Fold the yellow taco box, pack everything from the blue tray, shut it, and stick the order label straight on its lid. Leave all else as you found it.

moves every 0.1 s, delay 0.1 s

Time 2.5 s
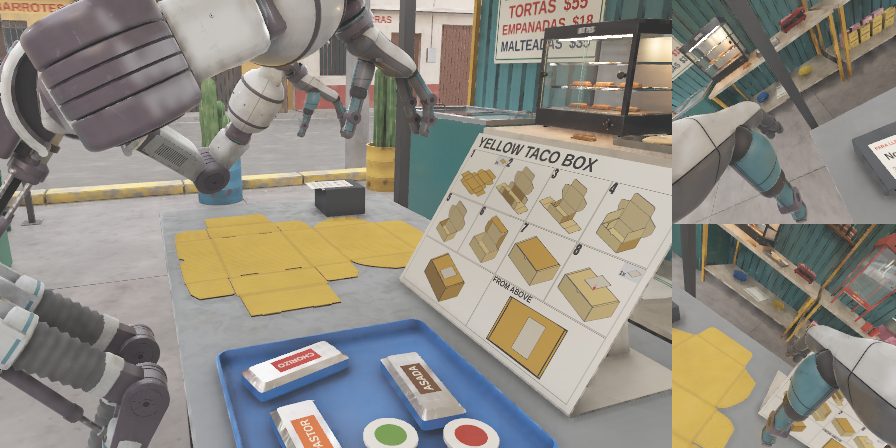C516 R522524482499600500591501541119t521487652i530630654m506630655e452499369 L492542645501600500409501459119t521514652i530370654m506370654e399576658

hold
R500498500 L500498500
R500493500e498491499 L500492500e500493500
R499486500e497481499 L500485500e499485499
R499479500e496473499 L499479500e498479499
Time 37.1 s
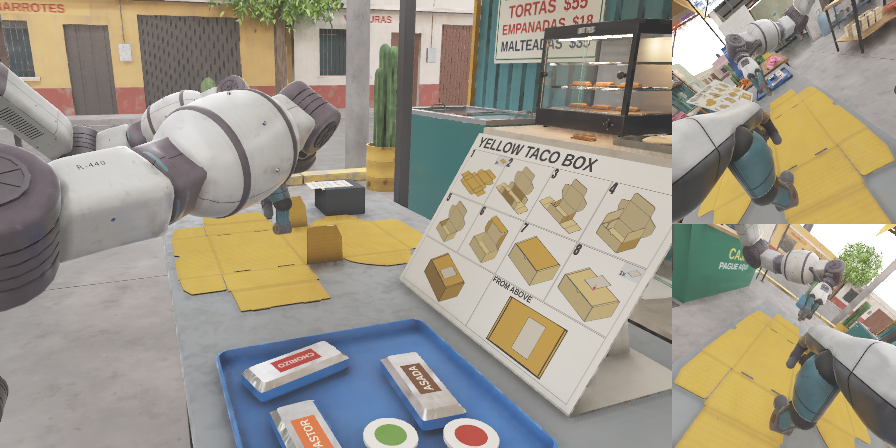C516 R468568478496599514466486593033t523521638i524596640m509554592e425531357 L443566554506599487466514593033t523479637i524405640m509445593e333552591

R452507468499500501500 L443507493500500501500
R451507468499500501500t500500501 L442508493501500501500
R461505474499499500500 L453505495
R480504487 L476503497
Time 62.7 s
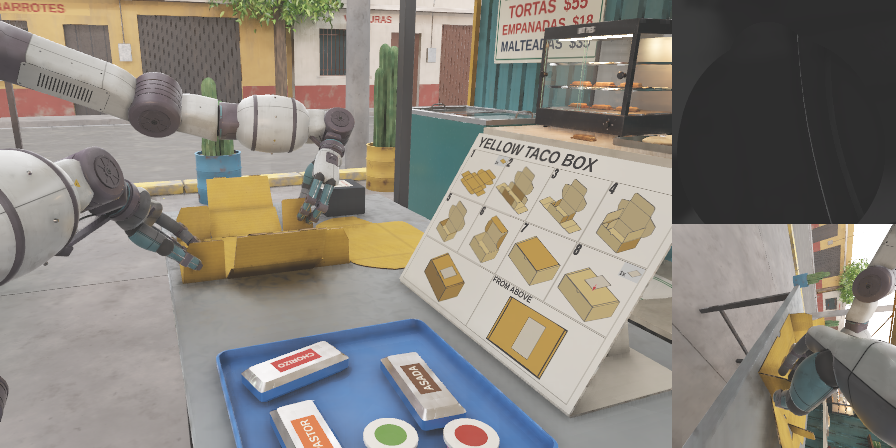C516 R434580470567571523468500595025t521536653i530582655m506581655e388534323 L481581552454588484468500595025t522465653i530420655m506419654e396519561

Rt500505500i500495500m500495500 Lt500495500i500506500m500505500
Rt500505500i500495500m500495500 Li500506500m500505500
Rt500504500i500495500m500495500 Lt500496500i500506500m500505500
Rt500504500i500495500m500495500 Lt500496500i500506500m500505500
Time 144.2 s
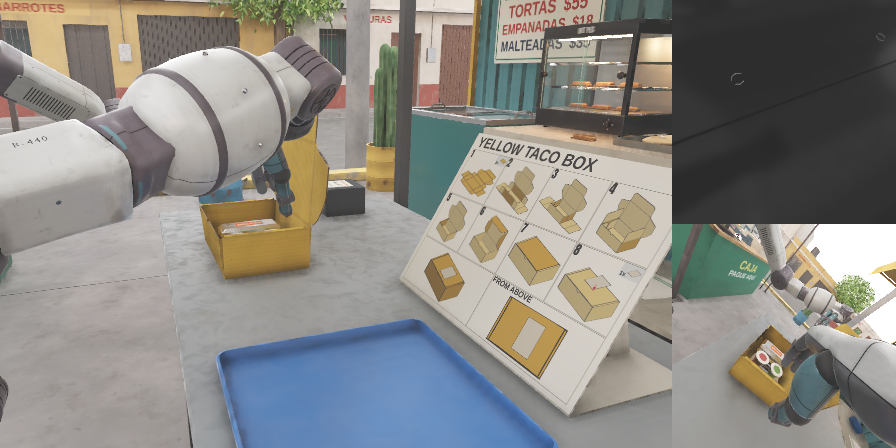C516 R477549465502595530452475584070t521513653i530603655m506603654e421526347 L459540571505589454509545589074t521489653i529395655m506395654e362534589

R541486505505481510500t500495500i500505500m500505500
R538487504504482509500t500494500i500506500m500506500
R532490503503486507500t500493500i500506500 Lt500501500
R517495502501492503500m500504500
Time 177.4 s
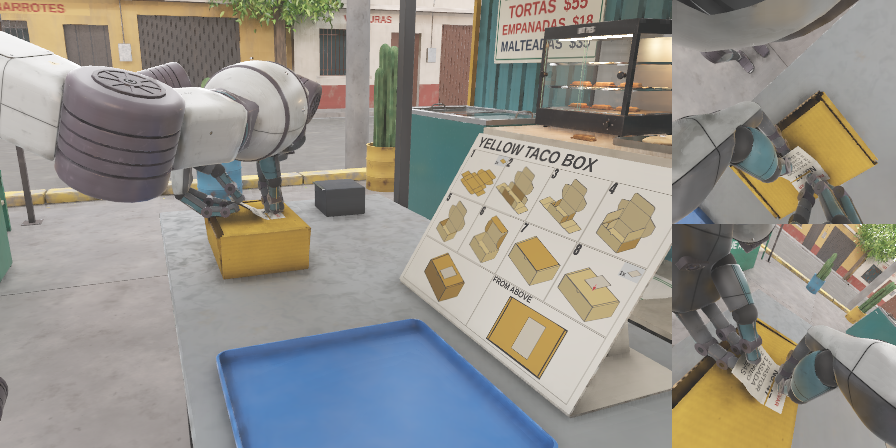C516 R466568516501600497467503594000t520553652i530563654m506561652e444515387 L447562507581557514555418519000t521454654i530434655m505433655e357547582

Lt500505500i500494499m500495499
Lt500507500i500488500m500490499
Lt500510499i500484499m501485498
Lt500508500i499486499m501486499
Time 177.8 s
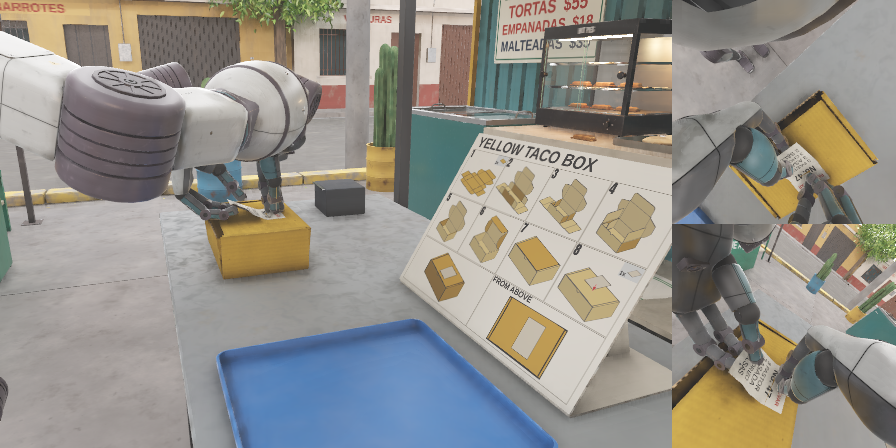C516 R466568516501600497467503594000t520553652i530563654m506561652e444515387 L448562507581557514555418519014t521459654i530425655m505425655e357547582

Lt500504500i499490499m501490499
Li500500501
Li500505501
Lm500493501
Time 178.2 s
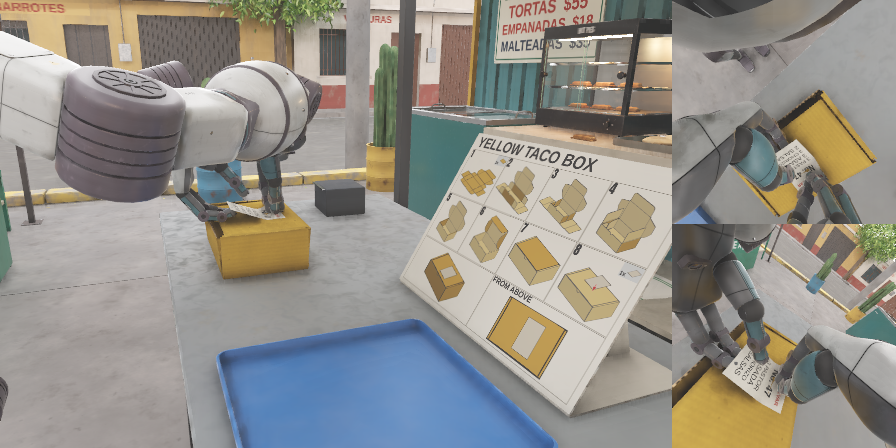C516 R467568516501600497467503594000t520553652i530563654m506561652e444515387 L448562507581557515554418519028t521465653i530415655m506419653e357547582

Li500503500
hold
Lm499493502
L497503499
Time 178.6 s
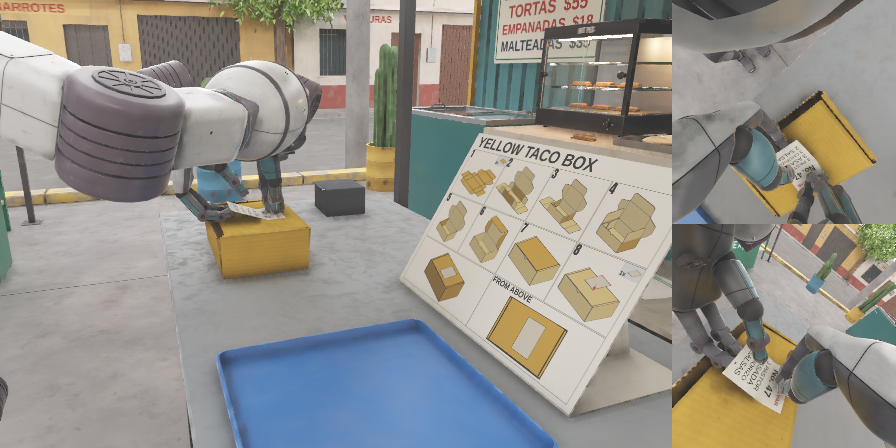C516 R467568516501600497467503594000t520553652i530563654m506561652e444515387 L448562507581557514555418519025t521465653i530419655m506419653e357547582

L492503498
L487503497
L484502496m500494501e496497506
L482502494e498493509
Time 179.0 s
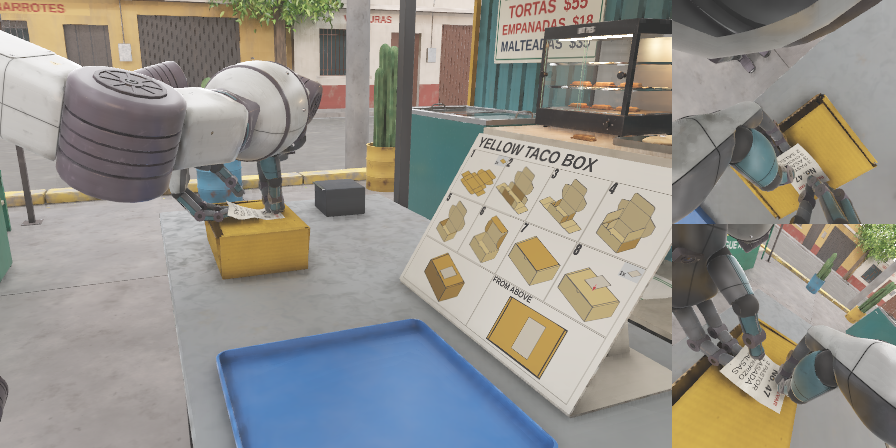C516 R467568516501600497467503594000t520553652i530563654m506561652e444515387 L445562507581557515554418519025t521465653i530419655m506420655e356547582

L482502494e498492509
L482501494e497495507
L482501495
L485496501501498500500t500503500i500498500m499489501e498493507
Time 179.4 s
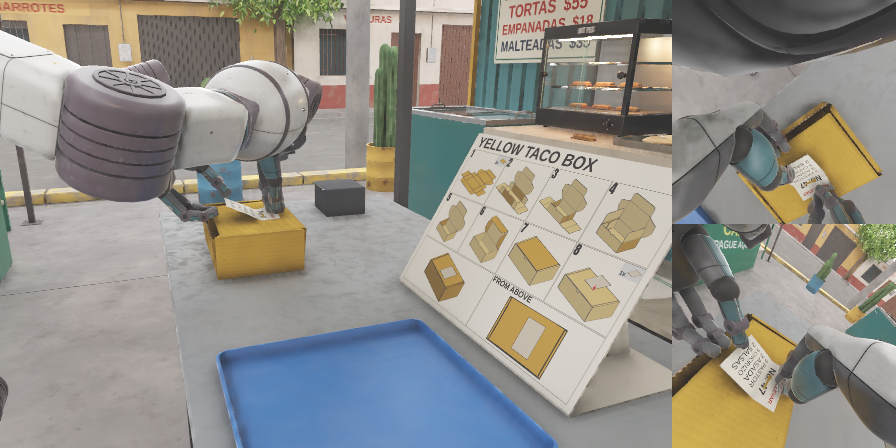C516 R467568516501600497467503594000t520553652i530563654m506561652e444515387 L438561505581557515554418519026t521465653i530419655m506417655e356544585

L485484508501494500500i500497500m500498500e506477516
R502510499 L485476516500492501500t500504500i500497500m500502499e507464525
L486477522499493501500t500504500i500496500m500502499e502458530
R500509498 L490481528500496501500e494455534
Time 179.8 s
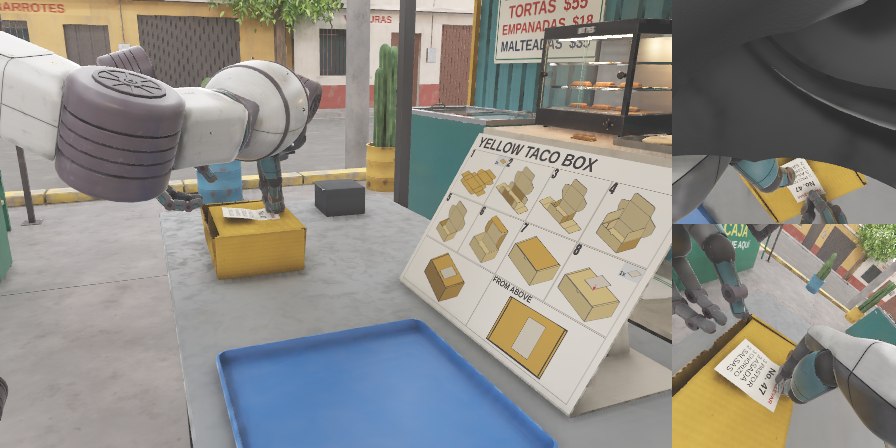C516 R467568516501600498467503594000t520553652i530563654m506561652e444515387 L431554510579557522552418523033t521468653i530416655m506413655e357536592

R495507497 L493486533500498501500e484463533
R491507495 L495487536t500502500i500498500m500499500
R487506494e499499492 L494488536t500504500i500497500m500497500
R486506494499499500500 L494487535t500503500m500498500
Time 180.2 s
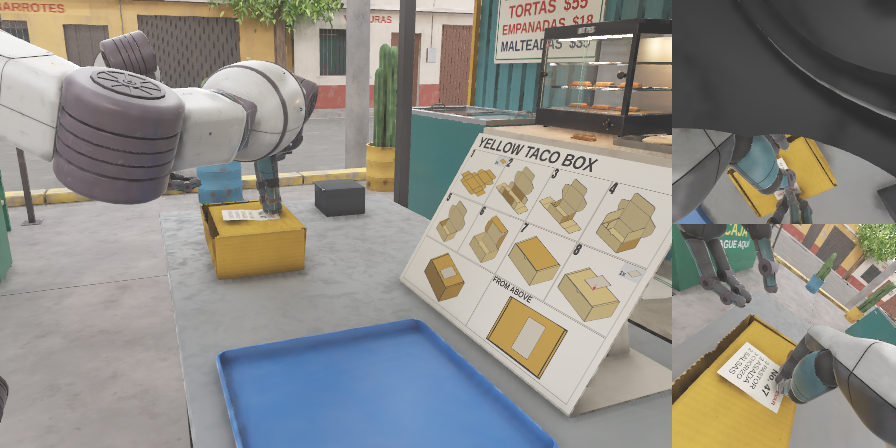C516 R465568515501600498467503594000t520553652i530563654m506561652e444515386 L427548524578557524552418524038t521471653i530413655m505413654e350520606

R487506495 L494487535t500505500i500495500m500495500
R488506495 L495488535
R487507494 L495488535
R487507494 L496491527
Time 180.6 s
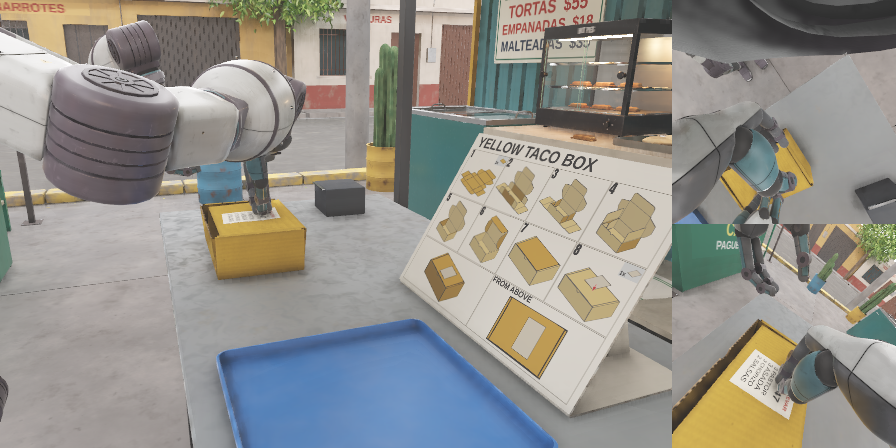C516 R459568513502600497467503594000t520553652i530563654m506561652e443514383 L425542539578557524552418525048t521476653i530408655m505408654e337513615

R487506495 L498496512
R487506495
R488506494 L501501500
R488507494
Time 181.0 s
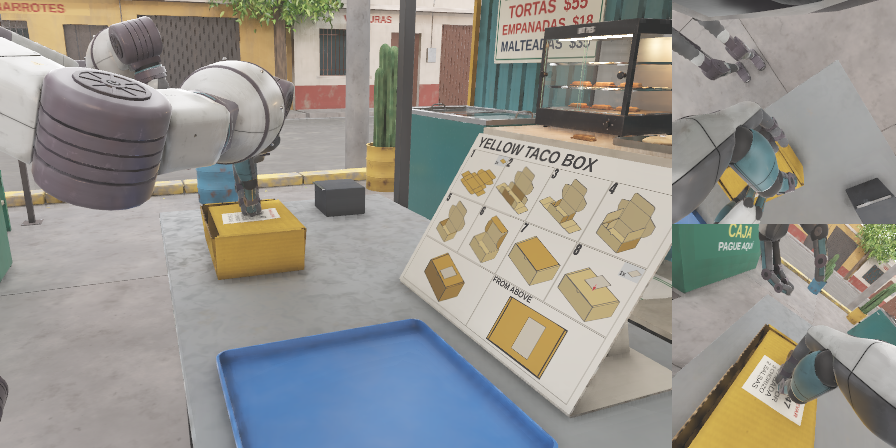C516 R454568511502600497467503594000t520553652i530563654m506561652e442515380 L424540544578557524552418525049t521476653i530407655m505407654e331509618

R487507494
R486507495
R487507495
R490506495
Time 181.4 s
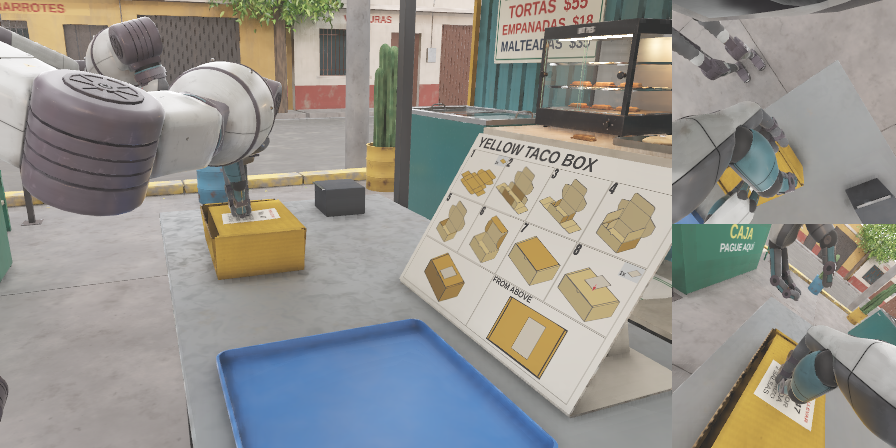C516 R449568510501600497467503594000t520553652i530563654m506561652e441516377 L424540544578557524552418524049t521476653i530407655m505407654e331509618

hold
R498506498
hold
hold
R502489493500500500500t505526488i499482492m500494497e502491493
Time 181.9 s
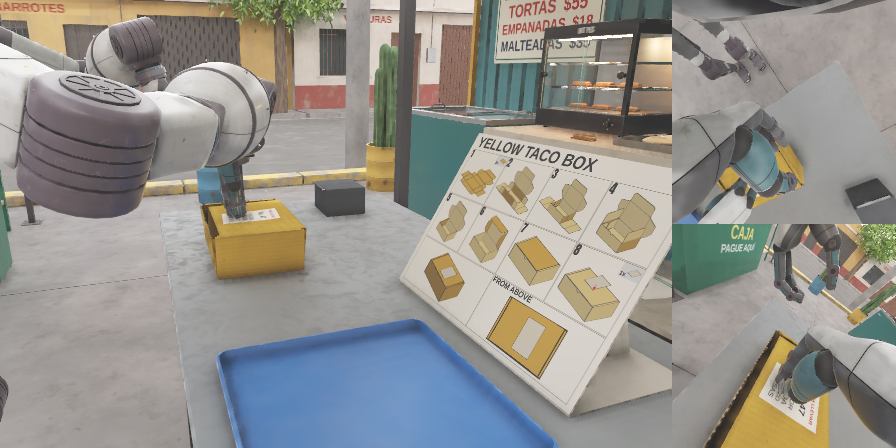C516 R447568509501600497467503594000t520553652i530563654m506561652e441516376 L424540544578557524552418524049t521476653i530407655m505407654e331509618

R506473487501500499500t503514494i499491496m500499499e502484486
R514470480503501498500t502497500i500503500m500507502e498484478
R517481473504501499500t501496501m500506502
R519488470504501499500t501493501i501505500m500508502
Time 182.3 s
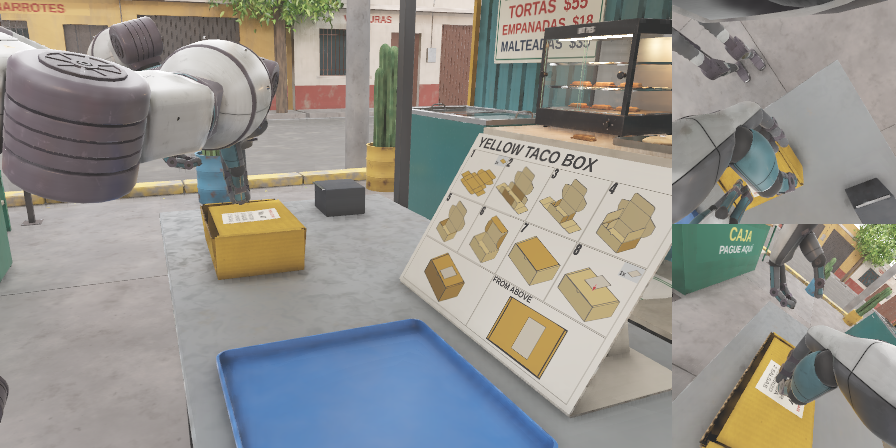C516 R452559502503600500468501595000t520552652i529566654m506564653e441511370 L424540545578557524552418525049t521476653i530407655m505407654e331509618

R521490470504501499500t501496501i500503500m500504501
R521491471504500499500t501494500i500505500m500505500
R521491471504500499500t501498500i500502500m500502500
R520490471504501498500t500495500i500505500m500504500e489491474
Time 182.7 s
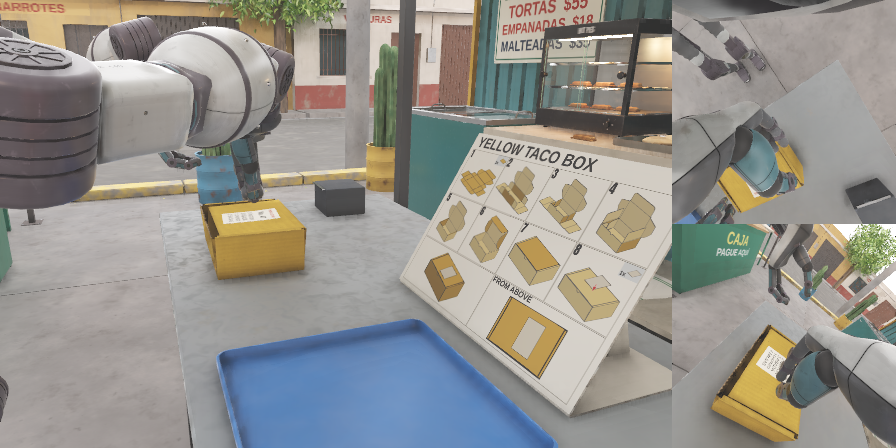C516 R461554490505600507468495595005t521546653i530570654m506571654e436509357 L424540544578557524552418525049t521476653i530407655m505407654e331509618

R520491470504501499500t500498500i500502500m500502500e488490474
R520491470504501499500t500495500i500505500m500505500
R520491471504501499500t500498500i500502500m500502500
R520492471504501498500t500495500i500505500m500505500
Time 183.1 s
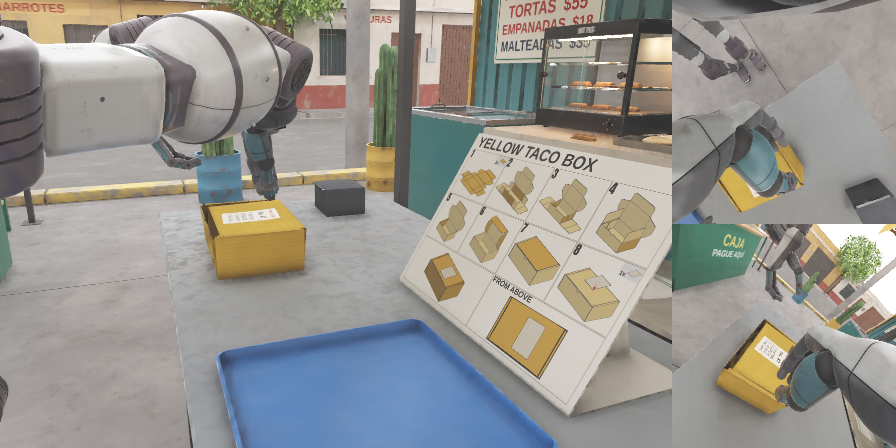C516 R469550477507599513469490595013t521542653i530575654m506575654e430505346 L424540544578557524552418524049t521476653i530407655m505407654e331509618

R519491473503501498500t500493500i500507500m500506500
R511495483t500490500i500510500m500509500
R504499495501500500500t500489500i500511500m500511500
Rt500489500i500511500m500511500
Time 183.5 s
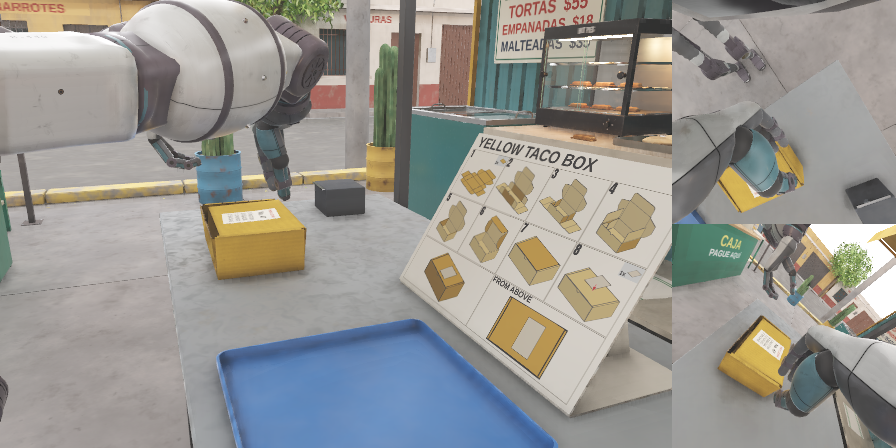C516 R476547468509598517470486594030t521533653i530583654m506583654e426503339 L424540544578557524552418524049t521476653i530407655m505407654e331509618

Rt500489500i500511500m500511500
Rt500489500i500510500m500511500
hold
hold
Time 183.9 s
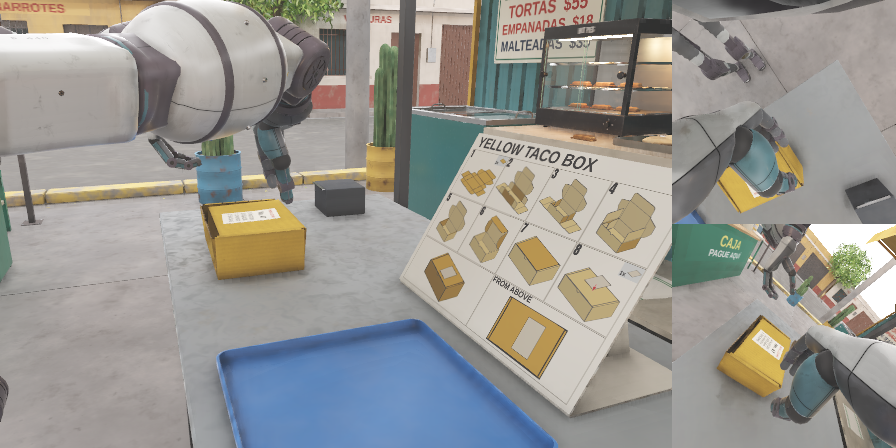C516 R476547468509598518470486594057t521520653i530597654m506597655e426504339 L424540544578557524552418525049t521476653i530407655m505407654e331509618

hold
hold
hold
hold
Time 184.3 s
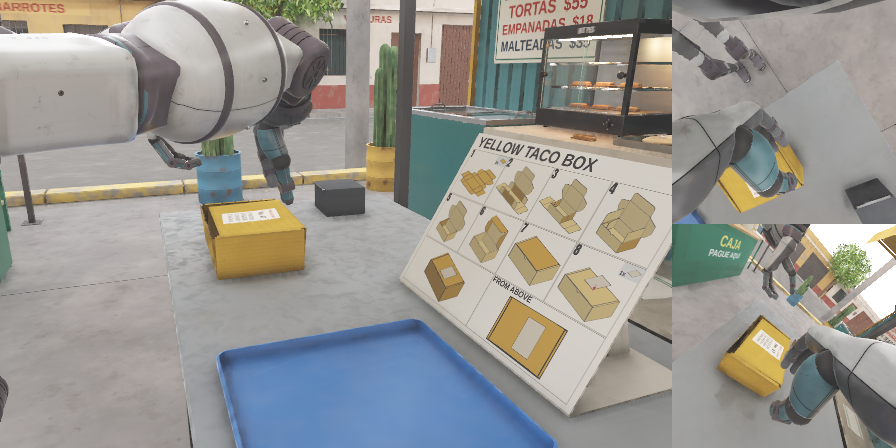C516 R476547468509598518470486594061t521517653i530598654m506599655e426504339 L424540544578557524552418525049t521476653i530407655m505407654e331509618

hold
hold
hold
hold
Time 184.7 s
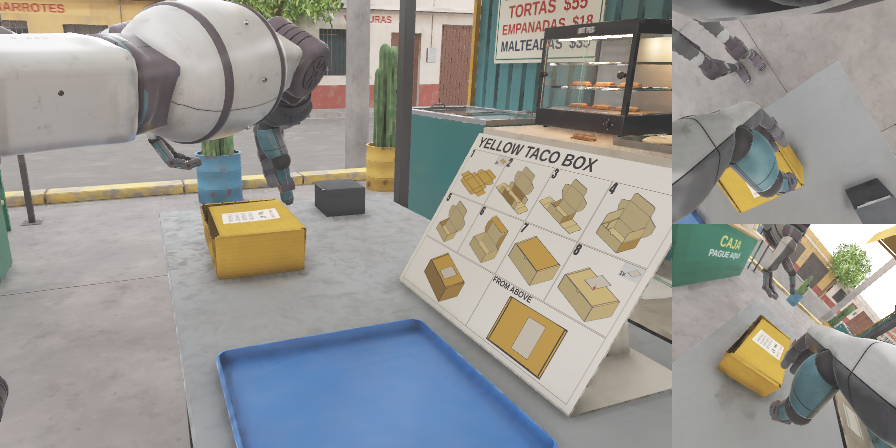C516 R476547468509598518470486594061t521517653i530598654m506599655e426504339 L424540544578557524552418524049t521476653i530407655m505407654e331509618

done
